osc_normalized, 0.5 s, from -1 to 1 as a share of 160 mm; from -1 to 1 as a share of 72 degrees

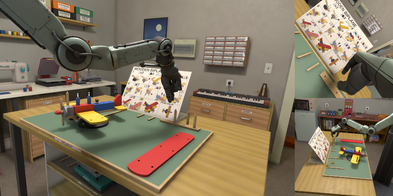R 252 -719 143, -15 -13 -98, 70 -72 -1, 14, tips 19 33 148, 21 79 150, 8 52 89, -14 48 79. Base. Camera -495 -254 332, 89 -40 -22, -40 -91 5

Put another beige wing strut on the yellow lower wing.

[-0.098, -0.109, -0.159, -0.006, -0.005, -0.017, 0.77, 0.000, 0.000, 0.000, 0.000, 0.000, 0.000, 0.000, 0.000, 0.000, 0.000, 0.000, 0.000, 0.000, 0.000, 0.000]
